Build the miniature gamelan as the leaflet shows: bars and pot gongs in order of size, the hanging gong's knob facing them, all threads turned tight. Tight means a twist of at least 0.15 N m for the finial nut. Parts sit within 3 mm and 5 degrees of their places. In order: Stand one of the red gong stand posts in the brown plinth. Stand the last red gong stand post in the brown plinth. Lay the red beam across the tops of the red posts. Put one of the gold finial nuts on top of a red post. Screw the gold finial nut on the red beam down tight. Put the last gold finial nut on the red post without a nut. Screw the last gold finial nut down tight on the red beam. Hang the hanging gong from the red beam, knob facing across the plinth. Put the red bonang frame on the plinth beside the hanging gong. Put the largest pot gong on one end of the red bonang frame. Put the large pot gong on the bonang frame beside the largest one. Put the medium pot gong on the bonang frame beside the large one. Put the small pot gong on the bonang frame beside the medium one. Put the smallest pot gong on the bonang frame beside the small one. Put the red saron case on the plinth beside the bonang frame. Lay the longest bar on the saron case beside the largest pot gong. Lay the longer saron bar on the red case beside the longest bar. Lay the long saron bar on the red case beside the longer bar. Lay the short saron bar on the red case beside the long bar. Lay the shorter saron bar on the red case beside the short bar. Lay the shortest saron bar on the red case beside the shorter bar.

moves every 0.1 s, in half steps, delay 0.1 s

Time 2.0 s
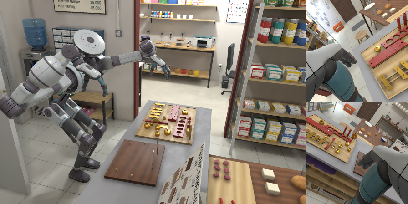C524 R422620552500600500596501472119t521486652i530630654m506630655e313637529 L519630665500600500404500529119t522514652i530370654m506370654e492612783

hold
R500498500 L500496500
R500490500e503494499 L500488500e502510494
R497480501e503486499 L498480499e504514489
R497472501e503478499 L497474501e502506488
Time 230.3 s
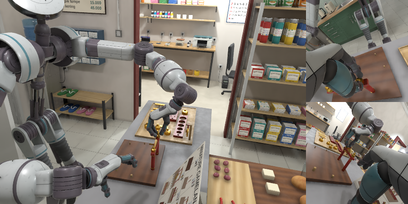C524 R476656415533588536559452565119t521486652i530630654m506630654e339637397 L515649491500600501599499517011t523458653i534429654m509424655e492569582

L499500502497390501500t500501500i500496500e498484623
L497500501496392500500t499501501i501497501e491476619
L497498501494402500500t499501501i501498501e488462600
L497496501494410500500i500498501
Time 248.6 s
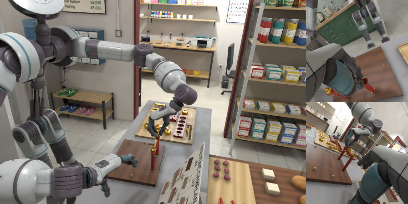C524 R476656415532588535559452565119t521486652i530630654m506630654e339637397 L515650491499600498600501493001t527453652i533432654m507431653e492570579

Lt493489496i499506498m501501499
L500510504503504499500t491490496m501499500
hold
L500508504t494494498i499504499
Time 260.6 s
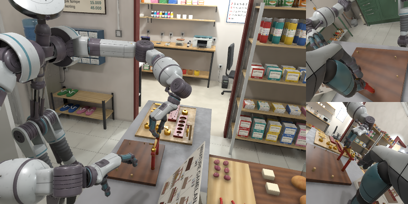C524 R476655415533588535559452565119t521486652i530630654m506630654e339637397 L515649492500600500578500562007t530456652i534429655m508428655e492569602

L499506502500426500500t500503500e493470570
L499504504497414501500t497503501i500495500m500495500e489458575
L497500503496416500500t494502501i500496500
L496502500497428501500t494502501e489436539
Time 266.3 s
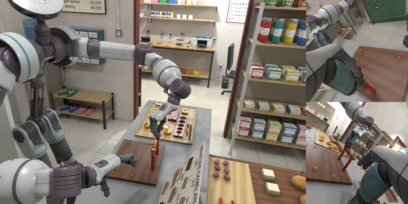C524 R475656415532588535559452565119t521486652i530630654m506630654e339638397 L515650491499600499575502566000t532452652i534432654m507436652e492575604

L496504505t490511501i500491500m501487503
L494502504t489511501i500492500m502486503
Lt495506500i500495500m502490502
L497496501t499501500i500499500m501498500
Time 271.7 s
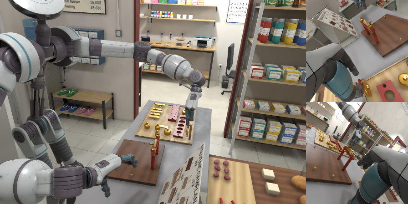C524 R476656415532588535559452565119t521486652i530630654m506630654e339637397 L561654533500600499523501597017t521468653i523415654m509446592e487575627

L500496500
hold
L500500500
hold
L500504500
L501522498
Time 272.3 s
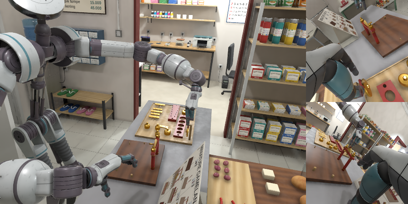C524 R476656415532588535559452565119t521486652i530630654m506630654e339637397 L561653534500600499523501597018t521469653i523415655m509446593e487575627

L503536497
L503536497
L501522498
hold
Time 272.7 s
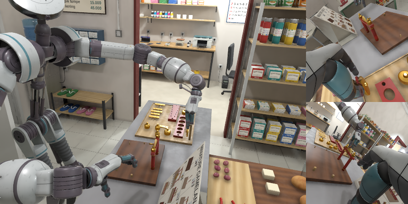C524 R476656415532588535559452565119t521486652i530630654m506630654e339638397 L561659533499600499523501597018t521469653i523415655m509446593e487578625

L497502501
hold
hold
Lt500497500i500502500
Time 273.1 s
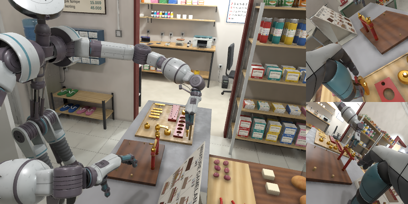C524 R476656415532588535559452565119t521486652i530630654m506630654e339637397 L561660533500600499523501597018t521469653i523415655m509446593e487579626

Lt500494500i500505500
hold
Lt500495500i500505500
Lt500496500i501505500
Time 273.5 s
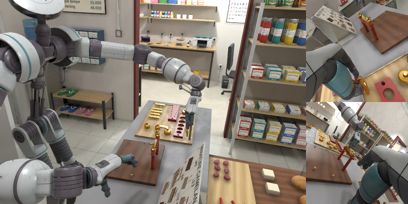C524 R476656415532588535559452565119t521486652i530630654m506630654e339638397 L561660533500600499523501597010t522463653i523419655m509446593e487579626

Lt500496500i501505500
Lt500500499i500501500
Lt500495498i500505498m500500499
Lt501490497i501510497m500500496
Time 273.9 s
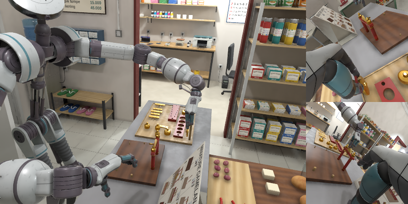C524 R476656415532588535559452565119t521486652i530630654m506630654e339637397 L561660533500600499523501597008t522462653i524422655m509446593e487579626

Lt501486496i502513496
Lm500500496
L500496500m500500496
L500492500m500500496
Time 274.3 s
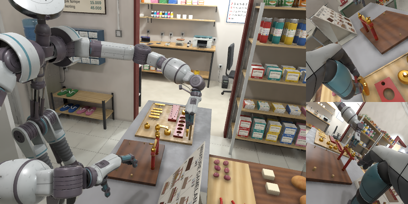C524 R476656415532588535559452565119t521486652i530630654m506630654e339638397 L561660533499600499523501597005t521460652i524423654m509446588e487579626

L500490500m500500496
L498490499m500500496
L491494501e500488506
L484496502m500500496
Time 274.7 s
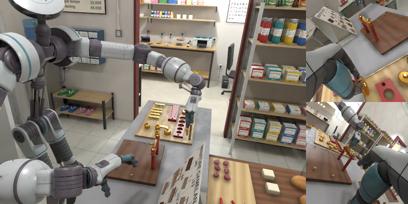C524 R476656415532588535559452565119t521486652i530630654m506630654e339637397 L561658533499600499523501597005t521460652i524423654m509446583e487578626

L478498507
L473498509
L471488508t502488497m500498499
L473480505
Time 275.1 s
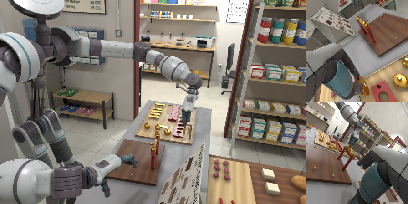C524 R476656415532588535559452565119t521486652i530630654m506630654e339637397 L555658534500600500523500597005t521460652i524423654m509446579e486577631

L484488502
hold
hold
hold
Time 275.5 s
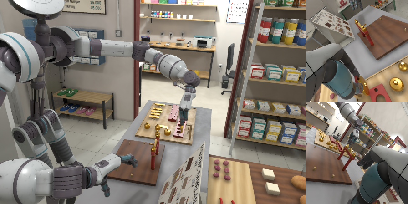C524 R476656415532588535559452565119t521486652i530630654m506630654e339637397 L553655535500600500523501597006t521460653i524423654m509444579e485575634

L500480500
L496458499e500474506
L491434490e499462508
L480424480e499460508
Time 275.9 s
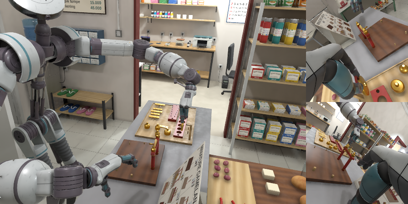C524 R476656415532588535559452565119t521486652i530630654m506630654e339637397 L552649535500600499523501597006t521460653i524423654m509444579e485573635

L464430460500498500500e500460506
L447440441e501462503
L436450431e502468494
L433454428499498502500e504470489
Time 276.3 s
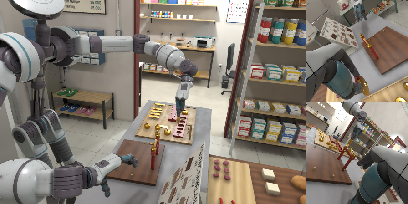C524 R476656415532588535559452565119t521486652i530630654m506630654e339638397 L543635525500600500522500598006t521460653i524423654m509444579e484564636

L434454426e504468484
L430462426498498499500e505470481
L432460425498498499500e507466477
L432458427e509466471
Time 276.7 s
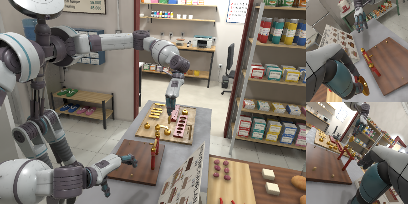C524 R476656415532588535559452565119t521486652i530630654m506630654e339637397 L528626509501600499520501598006t521460653i524423654m509444579e485557633

L432460427499498502500e508466467
L432456425498498499500e507464464
L432458425498498499500e505462459
L433470429e506466455
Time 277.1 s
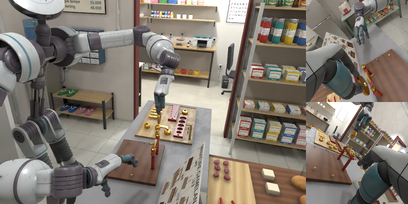C524 R476656415532588535559452565119t521486652i530630654m506630654e339637397 L514617493501600499519501598006t521460653i524423654m509444579e487549626

L444508438498498499500
L456558453
L473590470499498502500e511532472
L489600485498496499500e510536480
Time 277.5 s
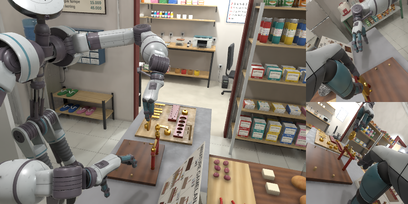C524 R476656415532588535559452565119t521486652i530630654m506630654e339638397 L502625480500600499517501599006t521460653i524423654m509444579e490548615

L494602493e508544486
L494600498e507550488
L498580499e504540491
L498570499t503488497e504536491
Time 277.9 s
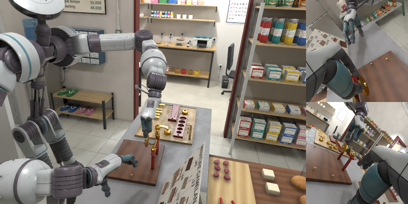C524 R476656415532588535559452565119t521486652i530630654m506630654e339637397 L501646479501600499516501599006t521460653i524423654m509444579e491557611

L498554499e503528493
L500538500e501518496
L500518500
hold
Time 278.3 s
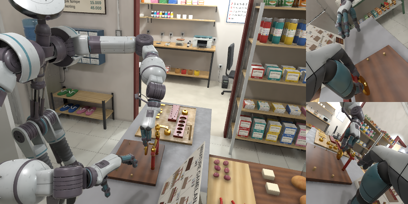C524 R476656415532588535559452565119t521486652i530630654m506630654e339638397 L501654479501600498516501599006t522460653i524423654m509444579e491561610

hold
L504500501500504500500
L510500502500508500500
L517500500
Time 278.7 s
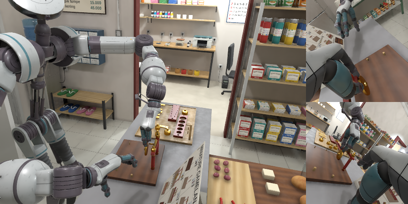C524 R476656415532588535559452565119t521486652i530630654m506630654e339638397 L501655479501600498518501598006t522460653i524423654m509444579e491562610

L520500497
L521500495
L519502496
L511504498
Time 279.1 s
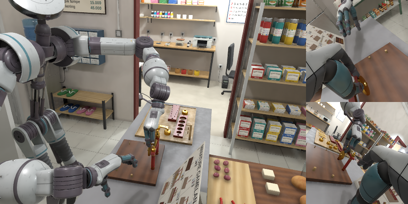C524 R476656415532588535559452565119t521486652i530630654m506630654e339638397 L505655478501600498519502598006t522460653i524423654m509444579e492565609

L506508500
L503508499
L500508500
hold
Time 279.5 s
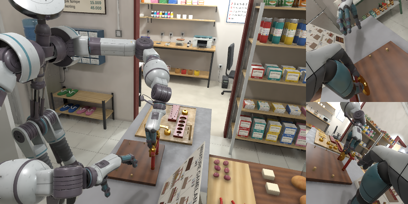C524 R476656415532588535559452565119t521486652i530630654m506630654e339638397 L507657478501600498519502598006t522460653i524423654m509444579e492567609

hold
hold
L500496500
L500494500
hold
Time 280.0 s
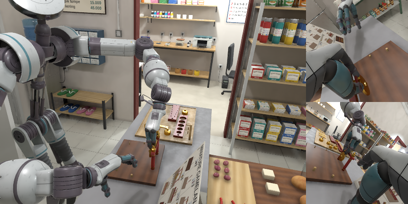C524 R476656415532588535559452565119t521486652i530630654m506630654e339638397 L507656478501600498519502598006t522460653i524423654m509444579e492567609

L500498500
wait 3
L501500498502500501500
L501502498
L501504498
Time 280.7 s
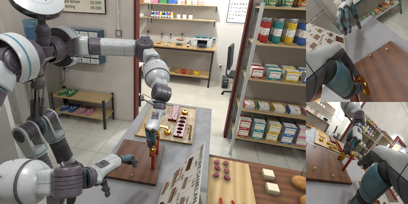C524 R476656415532588535559452565119t521486652i530630654m506630654e339638397 L507656478501600499519501598006t522460653i524423654m509444579e492567608

L500504500t501488496
hold
hold
hold
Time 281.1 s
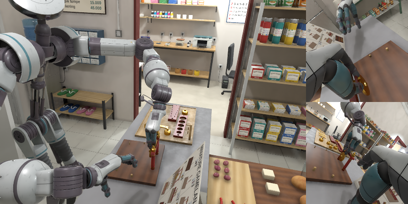C524 R476656415532588535559452565119t521486652i530630654m506630654e339638397 L507657478501600499519501598006t522460652i524423654m509444579e492567608

L500500500t500494499i501506499
Lt500500501i500501500
Lt500501500i500499500
hold
Lt501500499i500499499
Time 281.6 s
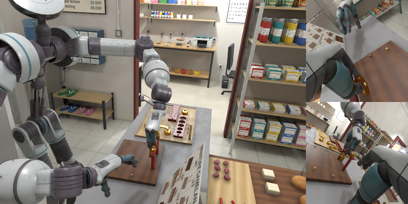C524 R476656415532588535559452565119t521486652i530630654m506630654e339638397 L507657478501600499519501598009t522462653i523422655m509444579e492567608

Lt501501500
Lt500505500i499495500m500500501
Lt500508500i499492500m500501506
Lt499506500i499494500m500500507
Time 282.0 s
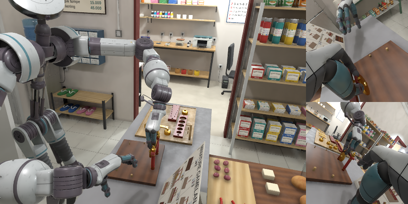C524 R476656415532588535559452565119t521486652i530630654m506630654e339638397 L507657478501600499519501598011t522463653i523420654m509444579e492567608

Li500497500m500500507
L500496500t500501501m499500507
L500488500m500500503e500486500
L500480500t500501500m500500503
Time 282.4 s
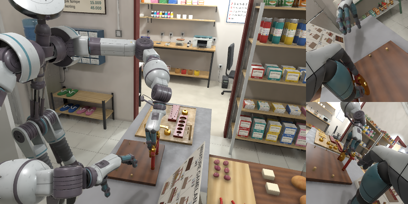C524 R476656415532588535559452565119t521486652i530630654m506630654e339638397 L507656478500600499519501598020t522470653i523414654m509445588e492567608

L500472500m500500502
L500470500m500501503
L500468500
L500476500
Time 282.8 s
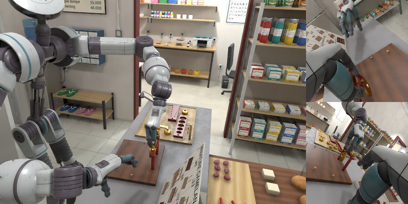C524 R476656415532588535559452565119t521486652i530630654m506630654e339638397 L507651478501600499519501598021t522470653i523414654m509445591e492563609

L500488500
hold
hold
hold
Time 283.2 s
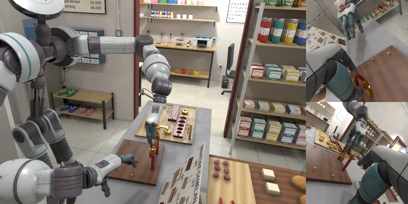C524 R476656415532588535559452565119t521486652i530630654m506630654e339638397 L507648478501600499519501598021t522470653i523414654m509446592e492562609

L502480501t500505500i499495500e499484502
L504460506t500508500i499492500e497472507
L510440519t500511500i499489500
L517436534t500511500i499489500
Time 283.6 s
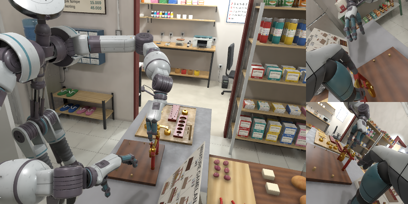C524 R476656415533588535559452565119t521486652i530630654m506630654e339637397 L507642479501600499519501598029t521476653i522407654m509446592e491559610

L530456561t500509500e490488554
L545482584500502500500t500505500e486502565
L552510593e485520567
L551526592501502503500e484528560
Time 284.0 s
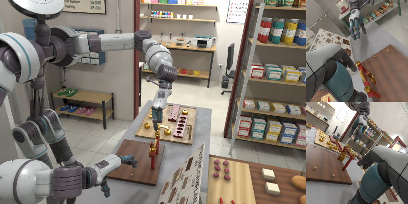C524 R476656415532588536559452565119t521486652i530630654m506630654e339638397 L515634493501600499520501598044t521486653i521399654m509446592e489556621

L547542591e484534554
L548540587502502501500e483532549
L546544586e483532545
L546546586500502500500e484530541
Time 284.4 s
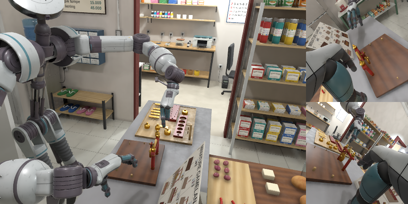C524 R476656415532588535559452565119t521486652i530630654m506630654e339637397 L527644515500600499521501598044t521486653i521398654m509446592e484565636

L546544588500502500500e483528539
L547544589502502501500e485528535
L546544586502502501500e485526528
L546544586e486526525
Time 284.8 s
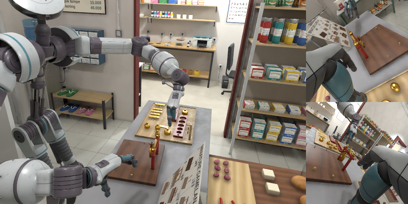C524 R476656415532588535559452565119t521486652i530630654m506630654e339637397 L536652532500600499523501597044t521486653i521398654m509446592e482570643

L546544586502502501500e488524521
L546546588e490526515
L546548586e491526512
L548544582501502498500e493522506
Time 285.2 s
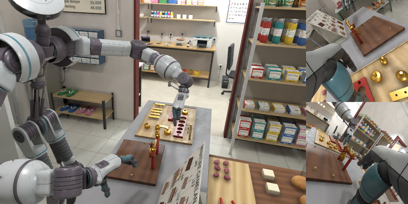C524 R476656415533588535559452565119t521486652i530630654m506630654e339637397 L547663553499600499524501597044t521486653i521398654m509446592e478577648

L539548577
L535546567
L525538546
L514534525502502501500
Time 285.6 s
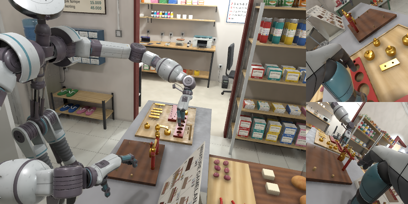C524 R476656415532588535559452565119t521486652i530630654m506630654e339638397 L555672566499600499525501597044t521486653i521398654m509446592e477582649

L506520511
hold
hold
hold
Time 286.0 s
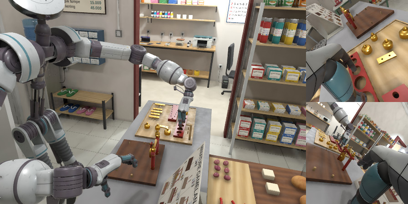C524 R476656415532588535559452565119t521486652i530630654m506630654e339637397 L556675568499600500526501597044t521486653i521398654m509446592e478585647

L501514498
L504526495e502508488
L501530496e502508490
L501520498
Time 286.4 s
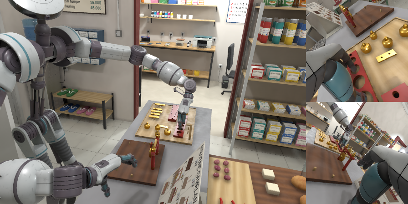C524 R476656415532588535559452565119t521486652i530630654m506630654e339638397 L556679568499600500526501597044t521486653i521398654m509446592e478586646

L500512500
L500502500499500497500
Li500499500
hold
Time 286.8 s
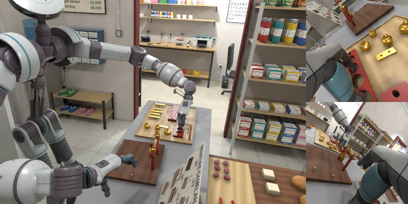C524 R476656415532588535559452565119t521486652i530630654m506630654e339637397 L556681568500600499526501597044t521486653i521398654m509446592e478587645

Lt500497500i500502500
Lt500494500i500505500
hold
Lt500495500i500505500
Lt500496500i500505500
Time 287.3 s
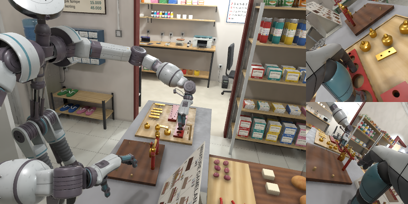C524 R476656415532588535559452565119t521486652i530630654m506630654e339637397 L556680567500600499526501597039t522482653i521401654m509446592e478587645

Lt500496500
Li501505500
Lt500502500i501505500
Lt500501500i500501500
Lt500489499i501510499m500500499
Lt501478497i502520497m500501496
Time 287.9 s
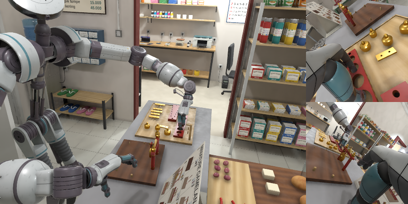C524 R476656415532588535559452565119t521486652i530630654m506630654e339637397 L556680567500600499526501597035t521481653i521405655m509446592e478587645

Lt502471494i504528494
Lm500500496
L500496500t502471493i504529493m500500496
L500490500m500500496
